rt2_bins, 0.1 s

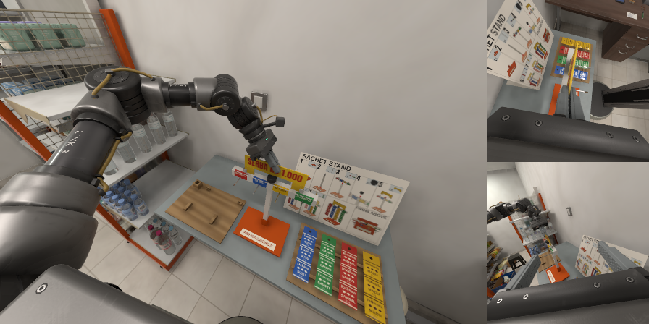R 428 -404 447, 61 79 -7, 79 -61 -3, 110. L 544 38 369, -11 -61 -78, -98 19 -1, 2. Base. Head 17 40. Camera 131 25 731, 73 23 -64, 30 -95 0

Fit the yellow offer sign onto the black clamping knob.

0 128 128 128 128 128 128 0 128 128 128 128 128 128 183 128 128 128 128 128
